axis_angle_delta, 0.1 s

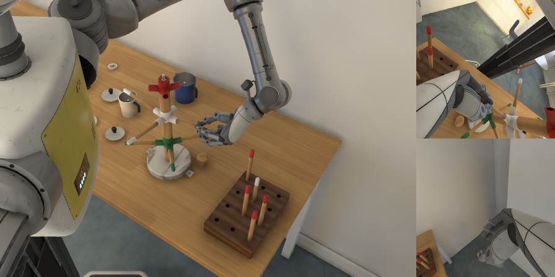R 463 -399 489, 5 64 -77, 100 -9 0, 30, tips 15 28 134, 25 73 136, 7 74 135, -11 43 72. L 344 323 243, -81 46 -36, 19 79 58, 0, tips 17 -43 133, 25 -53 134, 7 -64 136, -11 -43 62. Base. Camera 330 -475 1026, 3 69 -72, 100 -1 3

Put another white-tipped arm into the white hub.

right position: 0.2 -0.1 -0.1
left position: 0.2 -0.1 0.0; rotation: -0.91 0.42 0.01 0.4; thumb: 0.2 -0.7 -0.2; index: 0.0 0.1 0.0; middle: -0.1 0.8 -0.3; ring: 0.0 0.0 0.0
base: 0.0 0.0 0.0
